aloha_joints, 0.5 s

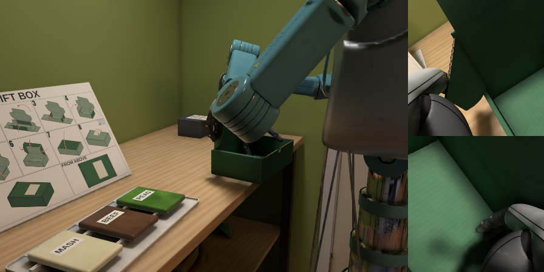R joints 34 13 -45 85 30 -98 28, 391 -105 850, -58 -15 -80, 78 20 -59, 96, tips 15 -12 123, 21 106 123, 4 105 125. L joints 30 32 -48 123 28 -92 69, 379 104 942, -23 -25 -94, -96 -9 26, 96, tips 16 12 123, 19 -106 124, 4 -107 126. Torso joints 399. Base. Camera -160 946 1181, 59 -77 -24, -80 -61 0
[0.523, 0.558, -0.844, 2.142, 0.487, -1.608, 1.212, 1.00, 0.016, 0.012, 0.123, 0.019, -0.106, 0.124, 0.004, -0.107, 0.126, 0.598, 0.232, -0.792, 1.486, 0.526, -1.710, 0.496, 1.00, 0.015, -0.012, 0.123, 0.021, 0.106, 0.123, 0.004, 0.105, 0.125, 0.399, 0.000, 0.000, 0.000]

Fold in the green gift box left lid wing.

[0.503, 0.426, -1.125, 2.144, -0.059, -1.627, 1.258, 0.99, 0.016, 0.012, 0.123, 0.022, -0.105, 0.125, 0.004, -0.106, 0.126, 0.604, 0.222, -0.792, 1.435, 0.541, -1.699, 0.475, 1.00, 0.015, -0.011, 0.123, 0.022, 0.105, 0.124, 0.004, 0.136, 0.114, 0.398, 0.000, 0.000, 0.000]
